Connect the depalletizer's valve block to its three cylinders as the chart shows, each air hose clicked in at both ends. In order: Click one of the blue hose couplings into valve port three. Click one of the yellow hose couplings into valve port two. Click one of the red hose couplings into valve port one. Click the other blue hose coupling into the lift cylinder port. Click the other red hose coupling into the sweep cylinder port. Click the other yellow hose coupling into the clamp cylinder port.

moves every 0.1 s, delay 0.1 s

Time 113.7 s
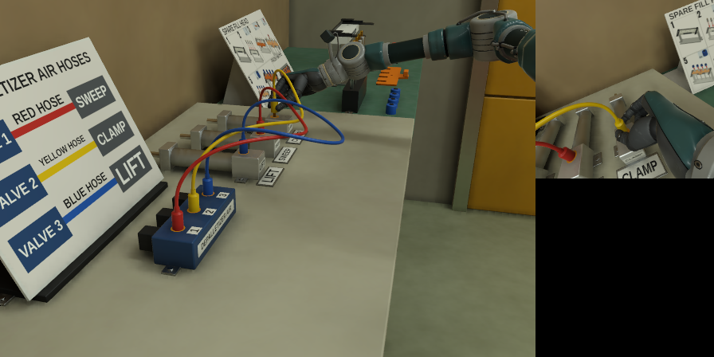C524 R506598585438558447435499576005t516531624i516559625m506545563r490543556l478542551e626554559

R501501498
R501503498t503515496i502486495
R501504498t503516495
R501506498t503519494i503482493
R501508497t502523492i503479491
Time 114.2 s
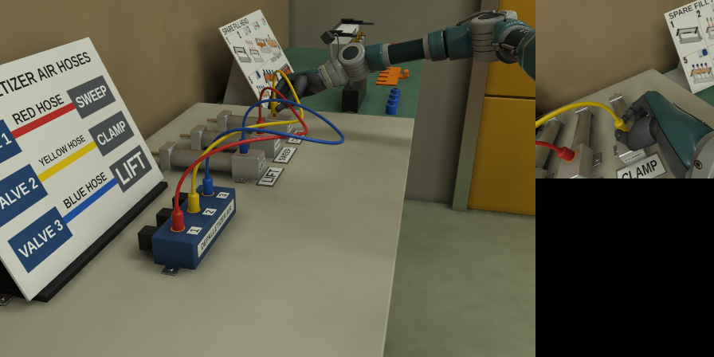C524 R506599585437557447435499576005t517532624i516559625m506545563r490543556l478542551e626555559

R502510497t502526490i504475489
R502510497t502528488i506472487
R502511496t502531486i506470484
R502513496t502532485i507468483
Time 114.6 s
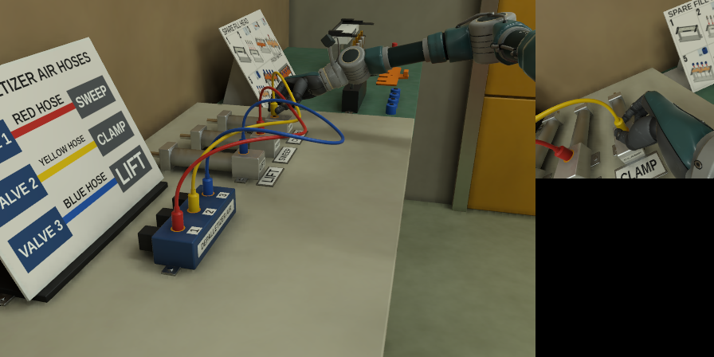C524 R506601585437557448435498576004t519533624i516559625m506545563r490543556l478542551e626556559

R502514496t501532485
R502514496i506468483e498508500
R502515496e500509499
Re498508500
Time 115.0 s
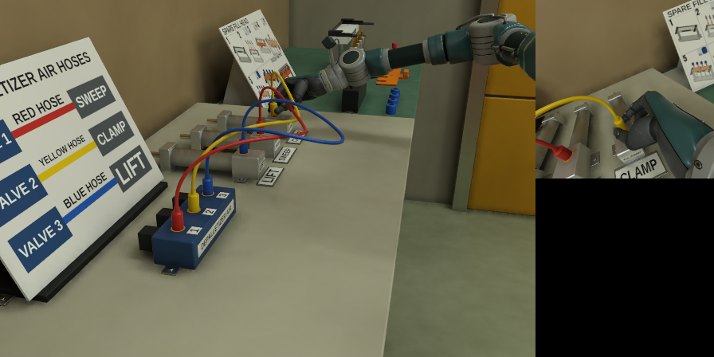C524 R506601585436556448435497576004t520533624i516559625m506545563r490543556l478542551e626558559

hold
R501510496
R501505496
R501505496
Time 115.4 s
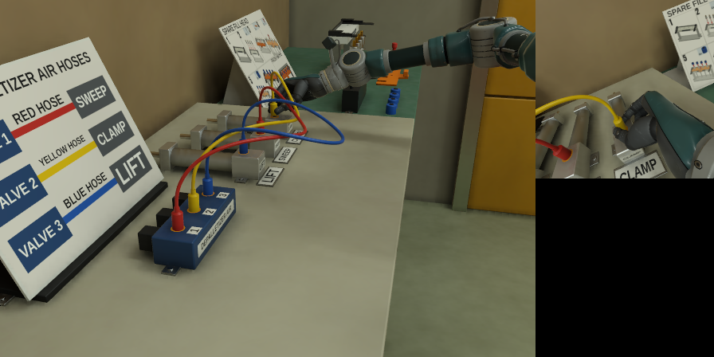C524 R506601585436557448435498576004t521533624i516559625m506545563r490543556l478542551e626558559

R501505496
hold
hold
R501504496t500517494i503483493
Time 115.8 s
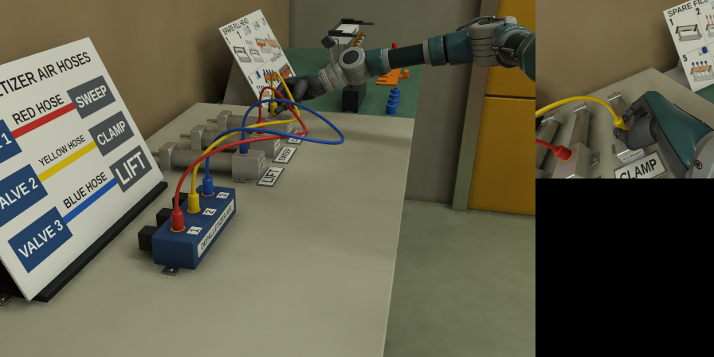C524 R506601585437557448435498576004t520533624i516559625m506545563r490543556l478542551e626557559

R501503496t501500500i500499500
R501502496t500499500i500501500
R501500496t500499500i499501500
R501498497t499499500i499501500
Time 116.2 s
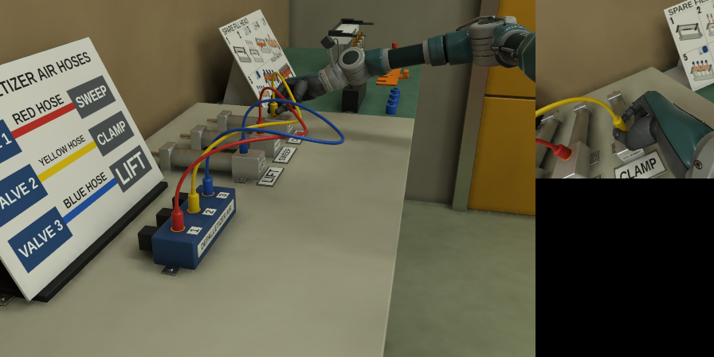C524 R506602585438558447435499576007t521531624i516561626m506545563r490543556l478542551e626557559

R501495498t499498500i499502500
R501489497t497492500i499508500m500500503r500498504l500499503
R501483497t496493500i499509499m500499504
R503482495i500506500m500499508r500498507l501498506
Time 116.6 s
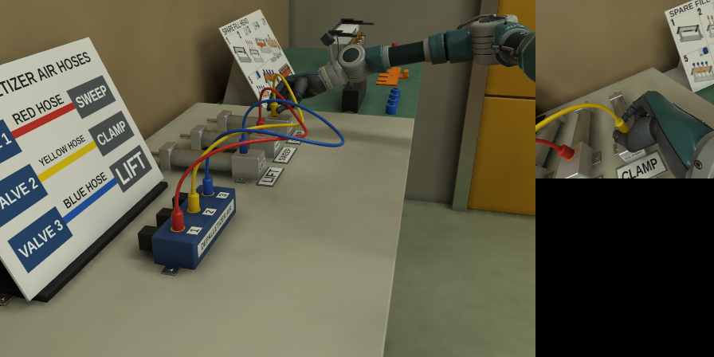C524 R506597584438558447435499576018t517524624i515569625m506544566r490541559l478541554e627556559

R504484494t497499500r500500504l500499503
R506490492r500500504l500500503
R507496490i500499500m500500502l500500502
R505501493m500500502r500500502
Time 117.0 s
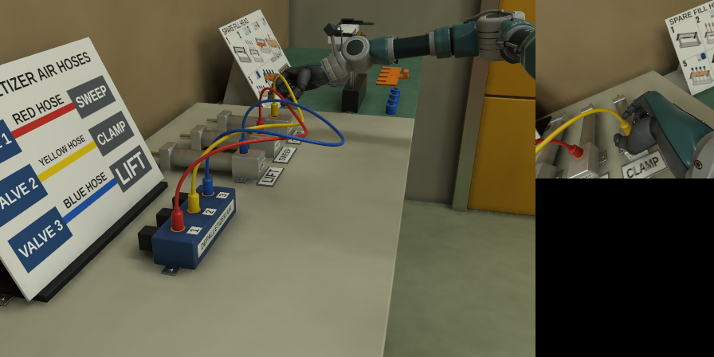C524 R508594581438558447435499576019t515524624i515571626m506543571r490541564l478540558e631554559

R503505497m500500502
R501508497m500500502r500499501l500500501
R501509496r500499501
R501512496
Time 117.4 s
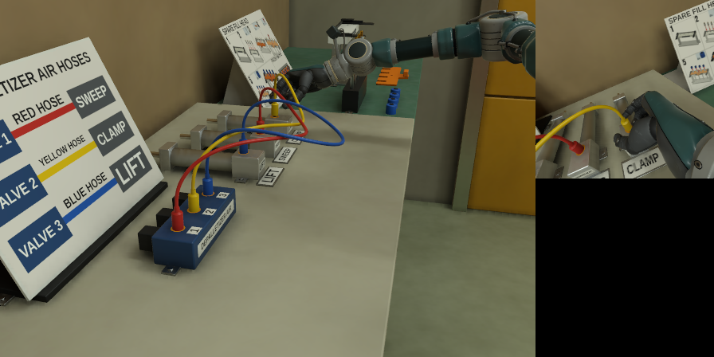C524 R509595581437557448435498576019t515524624i516571626m506543574r490540565l478540559e631555559

R501514497i498498499r500500501l501499501
R502515498
R502516498i498497500
R502516498
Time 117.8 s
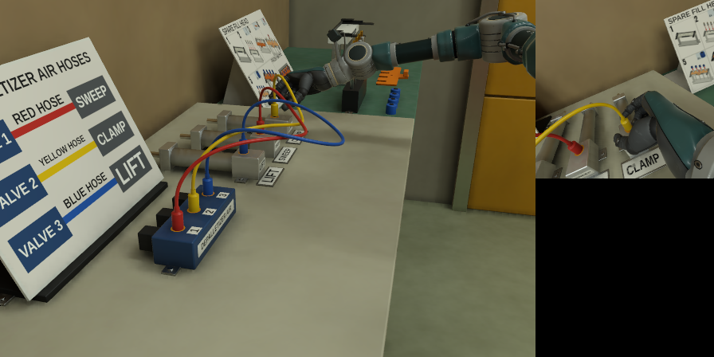C524 R508597581436557448435497576019t515524624i517571625m506543574r490540566l479539560e630555559

R501513498i497496500
R502512498
hold
R502509497
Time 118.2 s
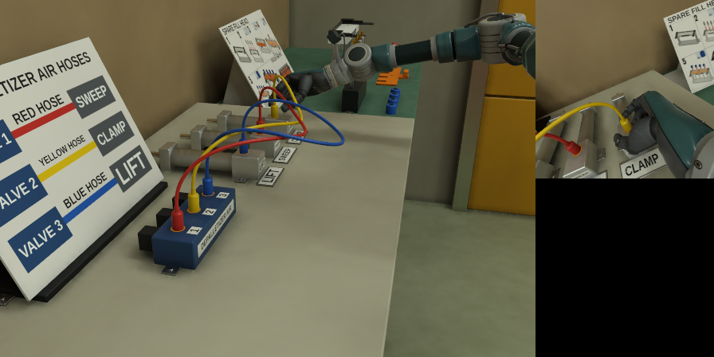C524 R508597582436556448435496576018t515524624i517570625m506543574r490540566l479539560e630556559

R502505496i496497500
R502505496
R502506496i496497499
Ri497497499
